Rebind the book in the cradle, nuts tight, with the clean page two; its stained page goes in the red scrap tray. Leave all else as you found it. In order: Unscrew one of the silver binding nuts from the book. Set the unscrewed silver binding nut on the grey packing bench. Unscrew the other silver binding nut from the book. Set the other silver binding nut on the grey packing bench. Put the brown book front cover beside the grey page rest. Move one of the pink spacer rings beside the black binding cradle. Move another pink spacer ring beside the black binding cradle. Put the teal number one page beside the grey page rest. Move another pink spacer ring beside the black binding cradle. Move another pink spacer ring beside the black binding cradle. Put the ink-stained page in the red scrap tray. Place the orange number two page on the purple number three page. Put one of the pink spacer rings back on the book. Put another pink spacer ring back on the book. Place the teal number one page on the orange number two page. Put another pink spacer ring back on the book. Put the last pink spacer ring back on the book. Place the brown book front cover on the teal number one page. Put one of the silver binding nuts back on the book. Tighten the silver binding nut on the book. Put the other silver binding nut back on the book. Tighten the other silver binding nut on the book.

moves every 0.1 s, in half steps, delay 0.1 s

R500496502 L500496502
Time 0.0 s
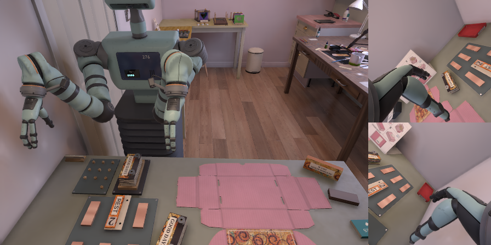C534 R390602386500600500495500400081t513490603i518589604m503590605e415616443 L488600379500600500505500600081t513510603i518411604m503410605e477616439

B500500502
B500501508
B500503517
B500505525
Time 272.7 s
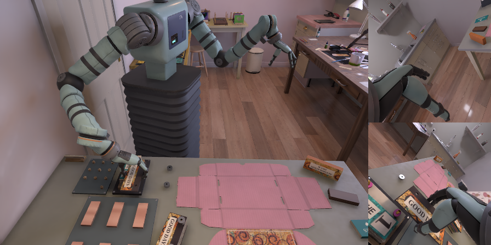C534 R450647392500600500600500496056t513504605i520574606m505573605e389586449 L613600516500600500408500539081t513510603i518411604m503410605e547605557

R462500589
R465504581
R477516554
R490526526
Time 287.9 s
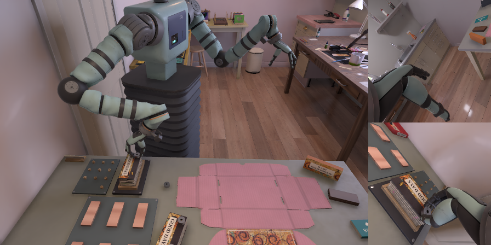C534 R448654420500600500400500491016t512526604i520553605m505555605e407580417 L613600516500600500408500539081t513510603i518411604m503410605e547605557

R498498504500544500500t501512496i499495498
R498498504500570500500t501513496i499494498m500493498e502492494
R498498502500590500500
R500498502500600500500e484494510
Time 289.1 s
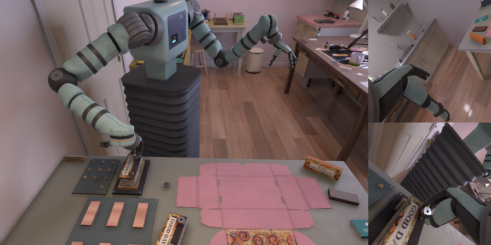C534 R448654419500600500538500593015t512526604i520553605m505554605e391579436 L613600516500600500408500539081t513510603i518411604m503410605e547605557

R498498504498600500500
R498500502498600500500
R498500502500602500500e478516610
R500498502500602500500
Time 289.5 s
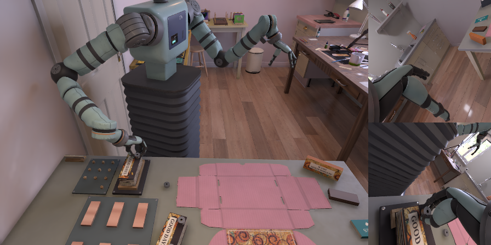C534 R448654420500600501592500539015t512526604i520553605m505555605e384581457 L613600516500600500408500539081t513510603i518411604m503410605e547605557

R500498502498598500500
R500498502498576500500e506520592
R500498500498552500500t502510498i499496499m500494498
R502498500498528500500t501503499i500499499m500498499
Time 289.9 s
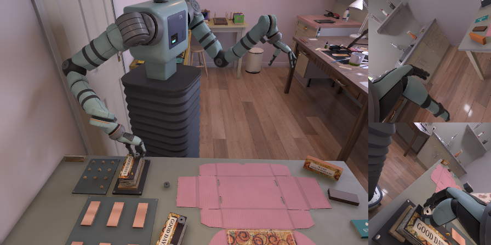C534 R448654420500600500598500481015t513526604i520553605m505554605e385585476 L613600516500600500408500539081t513510603i518411604m503410605e547605557

Rt500499500i500501500m500501500
Rt499499500i500501500m500502500
Rt499499500i500502500m500502500
Rt500498500i500502500m500503500
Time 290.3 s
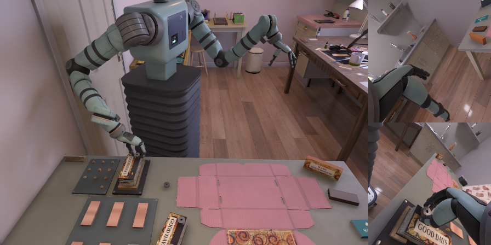C534 R448654420500600500597500478019t513524605i521555605m505556606e385585478 L613600516500600500408500539081t513510603i518411604m503410605e547605557

Rt500494500i500506500m500505500
Rt500493500i500506500m500505500
Rt500495500
hold
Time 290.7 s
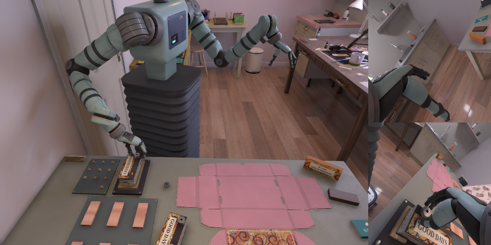C534 R448654420500600500598500478030t512518605i521561605m505561606e385585478 L613600516500600500408500539081t513510603i518411604m503410605e547605557

Ri499501500
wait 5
R502498500
hold
hold
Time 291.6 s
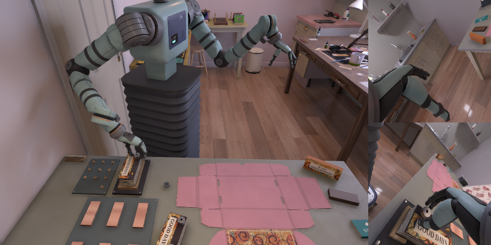C534 R448654420500600500598500478032t512517604i520562605m505562606e385585477 L613600516500600500408500539081t513510603i518411604m503410605e547605557

R500498502
hold
R500498502500496500500
R500496502500480500500
R500494500502458498500
R500494500502428500500e490478414
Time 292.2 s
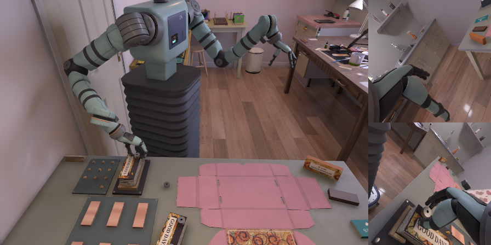C534 R448654420500600500600500494032t512517604i520562605m505562606e384583471 L613600516500600500408500539081t513510603i518411604m503410605e547605557

R500494500500402500500
R502494500500392500500
R502496500500392500500e524488388
R502494500500390500500
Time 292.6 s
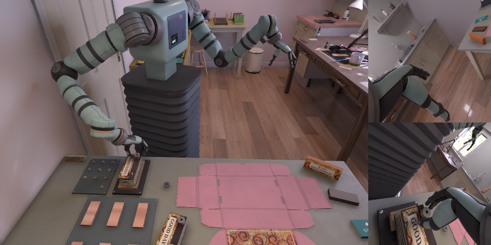C534 R448654420500600500575500566032t512517604i520562605m505562606e386579448 L612600516500600500408500539081t513510603i518411604m503410605e547605557

R502494502500390500500
R502494502500390502500
R500496502500390502500e551496421
R500498502500390502500
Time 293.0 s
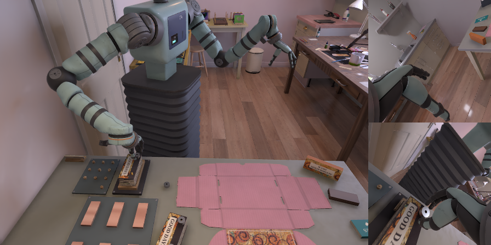C534 R448653419501600500502500600032t512517604i520562605m505562606e395577428 L613600516500600500408500539081t513510603i518411604m503410605e547605557

R500498504500390500500
R500496504500392500500e545500453
R500496502500392502500
R500496502498392502500e532510477
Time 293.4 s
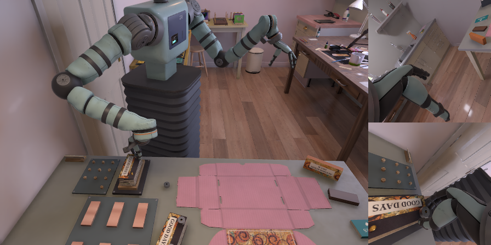C534 R448653420500600501427500568032t512517604i520562605m505562606e405577417 L613600516500600500408500539081t513510603i518411604m503410605e547605557

R500496504498392500500
R498498504500392500500
R498498504500396500500t500502500i500498500m500497500e496514512
R500496504500418500500t500503499i500499500m500498499
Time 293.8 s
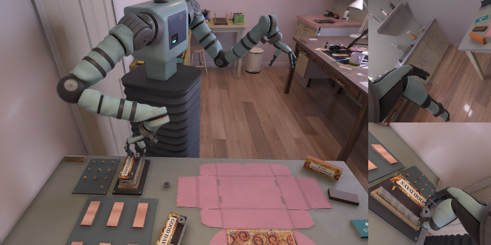C534 R448653420500600500400500493031t512518604i520561605m505561606e407579416 L613600516500600500408500539081t513510603i518411604m503410605e547605557

R498496504500446500500t501508499i500498500m500496499
R498500504500472500500t500504500i500497500m500495500
R500504502i500491500
Rt500502500i500491500m500496500e494510510
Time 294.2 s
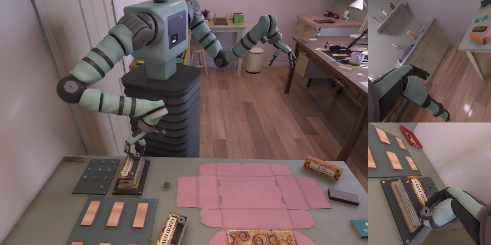C534 R448654420500600501406500467021t513523604i520557605m505556605e406580418 L613600516500600500408500539081t513510603i518411604m503410605e547605557

R498498502498504498500t500503500i500496500m500495500
R498496504498522498500t500499500i500501500m500497500
R500496504500544500500t500504499i500498499m500499499
R500498502500574500500t501509497i499495498m500498498
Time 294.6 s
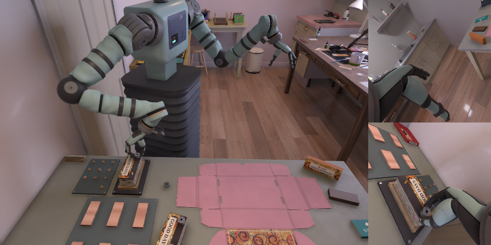C534 R448654420500600500401500483018t513523604i520555605m505553605e406581418 L613600516500600500408500539081t513510603i518411604m503410605e547605557

R500498500500598500500t501508498i499495499e508490486
R502496500502608500500t502508498m500497499
R500496500502608500500t502509498i499494499m500496499e486490508
R498496500500608500500t502510497i499493498
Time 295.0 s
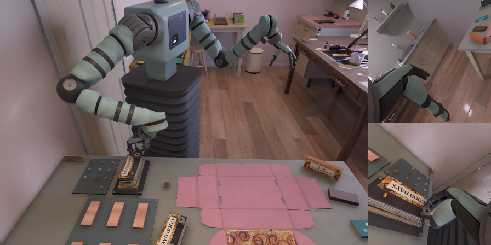C534 R449654420500600501418500557016t512525604i520554605m505553604e406578417 L613600516500600500408500539081t513510603i518411604m503410605e547605557

R498498502500610500500e465498531
R498498502500610500500t502511497i499492498m500495498
R498496500500610500500
R498498500500610500500e451506565
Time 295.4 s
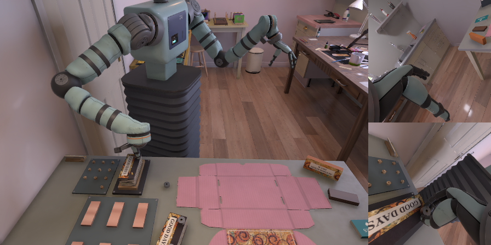C534 R448654420500600501487499599015t512525604i520553605m505552604e398578425 L613600516500600500408500539081t513510603i518411604m503410605e547605557

R498498502498610500500
R498498502498608500500
R498498502500608500500
R498498504500608500500e464516607
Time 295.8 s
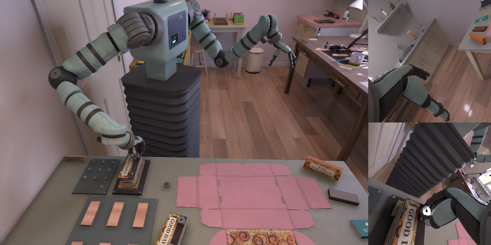C534 R448654419500600501565499576015t512525604i520553605m505552604e388579443 L613600516500600500408500539081t513510603i518411604m503410605e547605557

R498498504498608500500
R498498504498608500500
R498498504498606500500e494516618
R500498502498584500500
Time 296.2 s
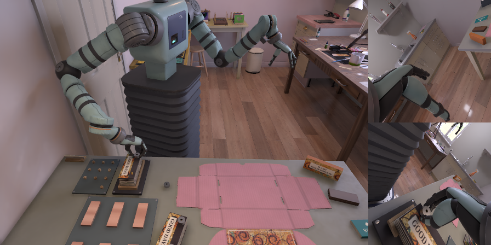C534 R448654419500600501600500505015t512525604i520553605m505552604e384583468 L613600516500600500408500539081t513510603i518411604m503410605e547605557

R500496502498558500500t503509498i499494498m500497499
R500496502498530500500t501503500i500498500m500499500
Rt500499500i500501500m500501500
R502498502t500499500m500501500
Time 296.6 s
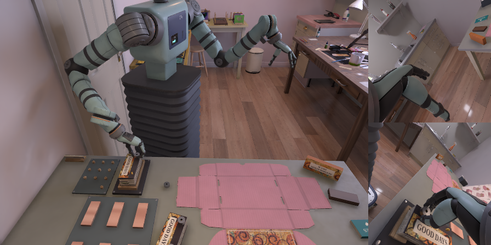C534 R448654419500600500597500477017t512524604i520554606m505553605e385584477 L613600516500600500408500539081t513510603i518411604m503410605e547605557

Rt500498500i500502500m500502500
Rt500498500i500503500m500503500
Rt500494500i500507500m500507500
Rt501494500
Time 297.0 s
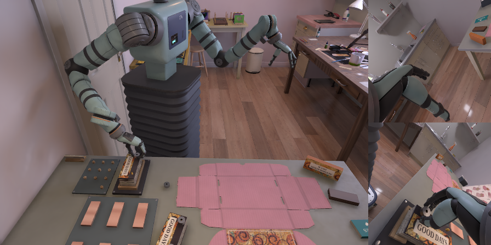C534 R448654420500600500598500478023t512521604i520557606m505556605e385584477 L613600516500600500408500539081t513510603i518411604m503410605e547605557

Rt501496500m500505500
hold
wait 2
Rm500501501
hold
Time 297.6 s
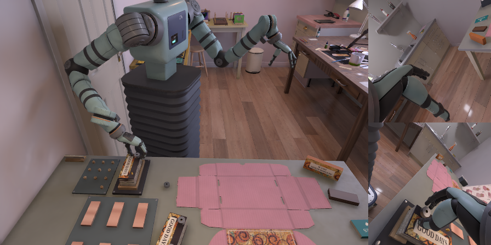C534 R448654420500600500598500478032t512517604i520562606m505562605e385584477 L613600516500600500408500539081t513510603i518411604m503410605e547605557

hold
R500496502500480500500e496496478
R500496502500454500500
R500496500500426500500e492482416
R500496498500404500500
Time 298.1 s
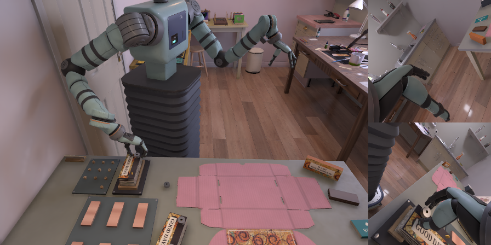C534 R448654420500600500599500511032t512517604i520562606m505562606e383582466 L613600516500600500408500539081t513510603i518411604m503410605e547605557

R502496500502394500500
R502494500502390500500e526488386
R502494502500390500500
R502494502500390500500
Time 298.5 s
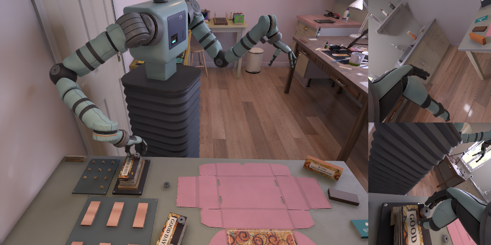C534 R448654419501600500560500580032t512517604i520562606m505562606e388579442 L613600516500600500408500539081t513510603i518411604m503410605e547605557

R502496504500390502500
R500496502500390502500
R500496502500392502500e549498433
R500498502500392500500
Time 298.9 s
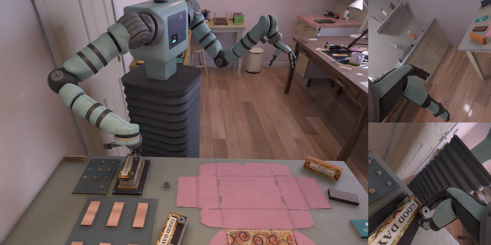C534 R448653420500600500481500598032t512517604i520562606m505562606e398577424 L613600516500600500408500539081t513510603i518411604m503410605e547605557

R500498502500390500500
R500496504498390500500e541502463
R500496504498392500500
R498496504500394500500e522512488
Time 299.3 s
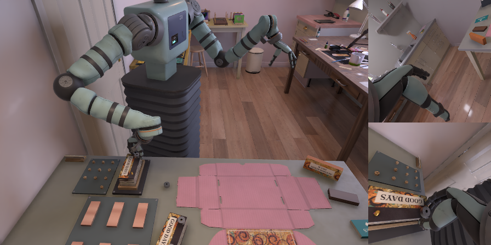C534 R448654420501600500414500551032t512517604i520562606m505562606e406577416 L613600516500600500408500539081t513510603i518411604m503410605e547605557

R498496504500394500500
R498498504498396500500t500502501i500497500m500497500e498516512
R500498504498418500500t500503500i500497499m500498499
R500498504498444500500t501507499i499495499m500496499
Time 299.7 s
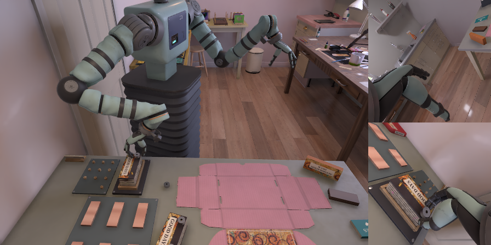C534 R448654420500600500402500479029t512518605i520560605m505560605e406580417 L613600516500600500408500539081t513510603i518411604m503410605e547605556

R498500502500472500500t500504500i500495500m500495500e490506514
R498502502500492500500t500504500
Ri500496500m500496500
R500498502500504500500t500504500i500495500m500495500
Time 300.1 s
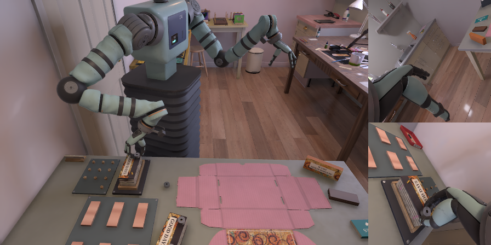C534 R448654420500600500406500467020t513523604i520555605m505556605e405581419 L613600516500600500408500539081t513510603i518411604m503410605e547605557

R500498502500522500500m500495500
R500498502500544500500t500501500i500499500m500499500
R500498502500574500500t501506498i499498499m500497498e510494486
R500498502500598500500t501512496i499496498m499495497
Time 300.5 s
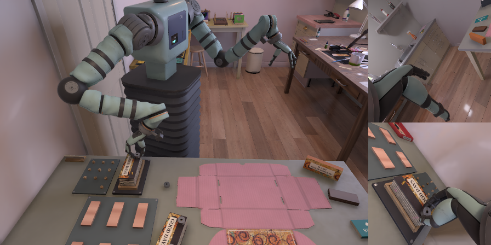C534 R448654420500600500400500499017t513524605i520553606m506554606e407580417 L613600516500600500408500539081t513510603i518411604m503410605e547605557

R500496502500608500500t501513496i499494498m499494497e496490498
R500496502500608500500t501513496i499493498m500493497
R500496502500608500500e474494520
R500496502500608500500
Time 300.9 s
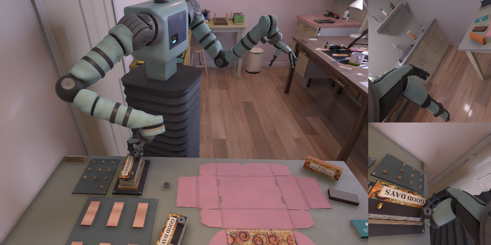C534 R448654420500600500432500573015t513525604i520552605m506554605e404578418 L613600516500600500408500539081t513510603i518411604m503410605e547605557

R498496502500608500500
R498498502500606500500e453502553
R498498502500606500500
R498498502498608500500
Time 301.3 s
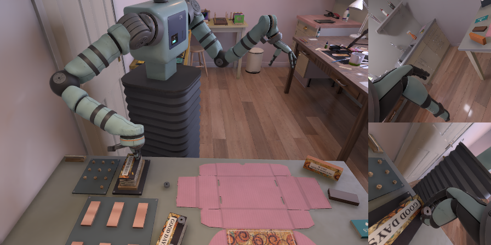C534 R448654420500600501508499600015t513525604i520552605m506554605e395578429 L613600516500600500408500539081t513510603i518411604m503410605e547605557

R498498502498608500500e452512587
R498498502498608498500
R498498504500608498500
R500498504500606500500
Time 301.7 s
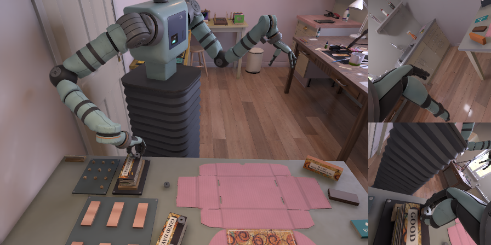C534 R448654420500600501580499560015t513525604i520552605m506554605e386580450 L613600516500600500408500539081t513510603i518411604m503410605e547605557

R500498502500606500500e484516616
R500498502498604500500
R500498502498584500500
R500496502498556500500t501509498i499495499m499495499e511516568
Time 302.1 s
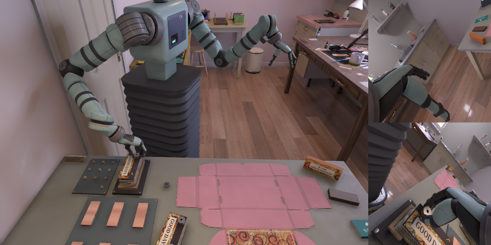C534 R448654420500600500600500490015t513525604i520552605m506554605e384583472 L613600516500600500408500539081t513510603i518411604m503410605e547605557

R502498502500528500500t500503499i500498499m500498499
Rt500499500i500501500m500501500
Rt500499500i500502500
R500496500t500499500i500502500m500502500
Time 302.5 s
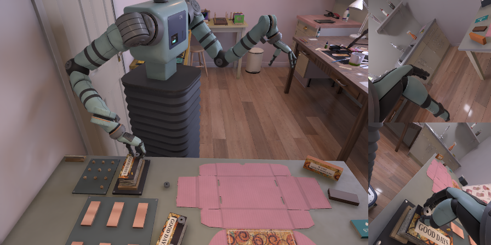C534 R448655420500600500597500478018t513523604i520554605m506555605e385585477 L613600516500600500408500539081t513510603i518411604m503410605e547605557

Rt500498500i500503500m500502500
Rt500494500i500507500m500506500
Rt500494500i500507500
Ri500505500
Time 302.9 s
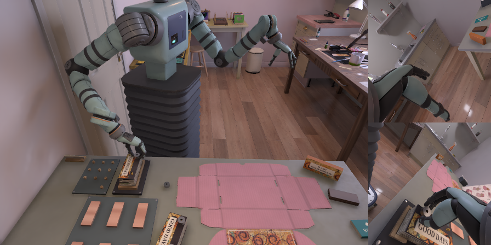C534 R448654420500600500598500478028t512519604i520560605m506560605e385585477 L613600516500600500408500539081t513510603i518411604m503410605e547605557

hold
hold
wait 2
R500496502500480500500
R502496502498456500500m499500500
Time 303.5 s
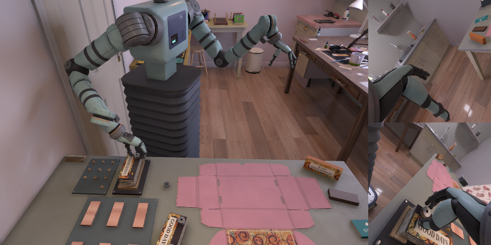C534 R448654420500600500598500480032t512517604i520562605m506562605e385584475 L613600516500600500408500539081t513510603i518411604m503410605e547605557

R502496500498426500500e491482418
R500496500500402500500
R500496500502392500500
R502494500500392502500e524488388
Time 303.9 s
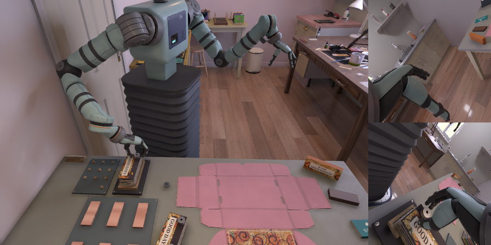C534 R448654420501600500592500540032t512517604i520562605m505562605e384580454 L612600516500600500408500539081t513510603i518411604m503410605e547605557

R502494500500390502500
R502494502500390500500
R502494502500390500500
R500496502500390502500
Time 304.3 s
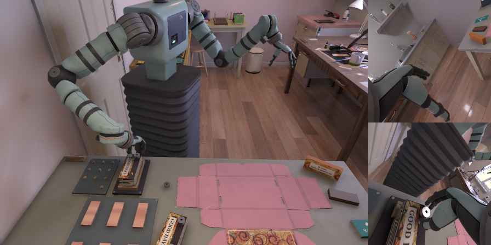C534 R448654420501600499533500594032t512517604i520562605m505562605e392577432 L613600516500600500408500539081t513510603i518411604m503410605e547605557

R500498502500390502500e551498431
R500496502500390502500
R500496502500392502500
R500496504500392502500e539506467
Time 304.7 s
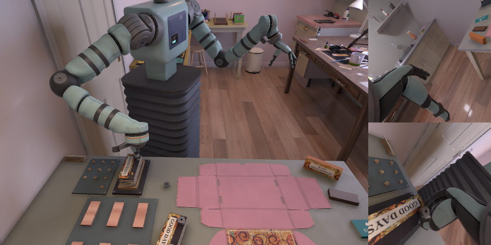C534 R448654420500600500452500588032t512517604i520562605m505562605e403576418 L613600516500600500408500539081t513510603i518411604m503410605e547605557

R500496504500392500500
R500496502498392500500
R498498502498392500500e510512498
R498498504500396500500t500502500i500497500m500497500
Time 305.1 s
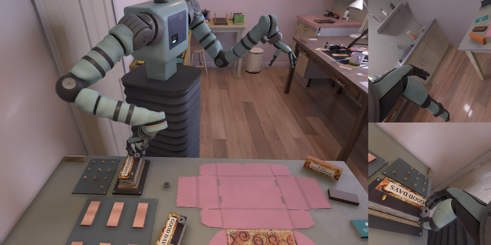C534 R448654419500600500403500523032t512517604i520562605m505562605e408579416 L613600516500600500408500539081t513510603i518411604m503410605e547605557

R498498504500418500500t500503500i499498500m500498500e486514520
R500496504500446500500t501507499i499496499m500496499
R498500504498472500500t500503500i500496500m500496500
R498504502t500505500i500496500m500495500
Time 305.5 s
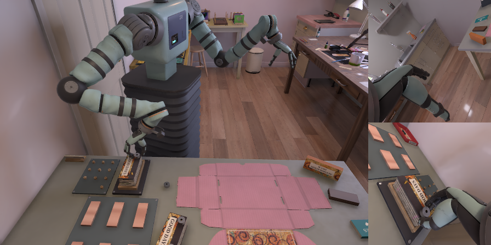C534 R448654420500600500405500469025t513521604i520559605m505558605e406581419 L613600516500600500408500539081t513510603i518411604m503410605e547605557

R500502502500500500500t500502501i500497501
R500498502500504500500t500503500i500496500m500495500
R500496502500522500500t500503500i500495500
R500496502500544500500t499500500i500499500m500499500
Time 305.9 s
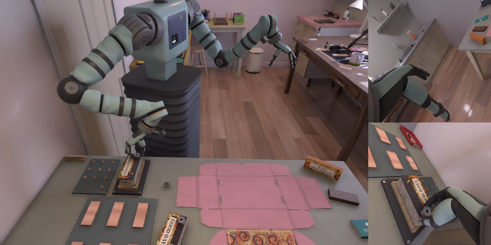C534 R448655420500600500405500470018t513524604i520555606m505554605e406581418 L613600516500600500408500539081t513510603i518411604m503410605e547605557

R500498502500574500500t500505499i500498499m500499499e510496488
R500498502500598500500t502510497i499496498m500497498
R500496502500606500500t503514496i499494498m500495498e494490498
R500496500500608500500m500495498
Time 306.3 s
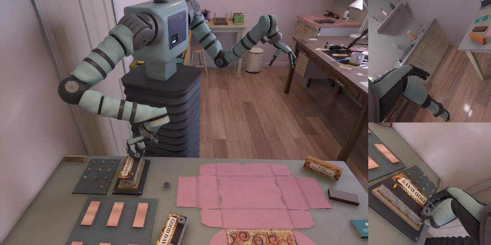C534 R448655420500600500404500529016t512525604i520554605m505553605e407579416 L613600516500600500408500539081t513510603i518411604m503410605e547605557

R500496500500610500500i499493498m500494498e474492520
R498496502500610500500
R498498502500608498500
R498498502498608498500m500495498e453504553
